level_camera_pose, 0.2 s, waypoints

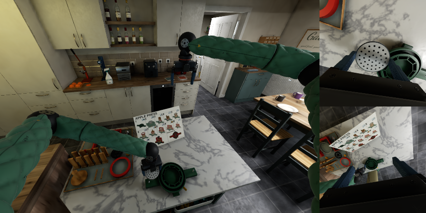R 134 252 623, 0 100 0, 99 0 10, 110. L -49 730 345, 0 100 -1, 95 1 32, 94. Base. Camera 824, 0 56 83, 100 0 0
R533563406500600500599500510110 L488683336500600499595501532094 B500500500

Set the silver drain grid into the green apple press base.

L513680336499600500596500527085
